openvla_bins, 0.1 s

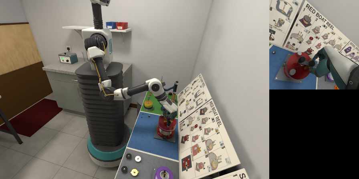R 210 170 781, -3 86 50, 88 26 -40, 15, tips 14 26 124, 16 66 125, 6 45 63, -10 43 56, -22 42 51. Base. Camera 712, 2 -86 -51

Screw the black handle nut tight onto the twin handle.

128 128 128 129 94 108 39 128 127 128 128 128 128 128 128 130 128 128 129 128 128 128 128 128 128
